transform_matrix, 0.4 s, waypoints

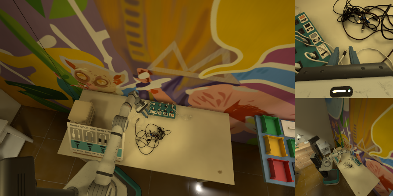R 702 150 784, -5 -75 -66, -100 6 1, 27. Base. Camera 173 -166 2194, 41 26 -87, 62 -78 6
matrix: -0.031 -0.998 -0.048 0.702 -0.655 0.057 -0.754 0.150 0.755 0.008 -0.655 0.784; gripper: 0.027
base: 0.000 0.000 0.000

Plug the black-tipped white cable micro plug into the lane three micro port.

matrix: -0.032 -0.998 -0.045 0.701 -0.654 0.055 -0.754 0.150 0.756 0.005 -0.655 0.758; gripper: 0.024
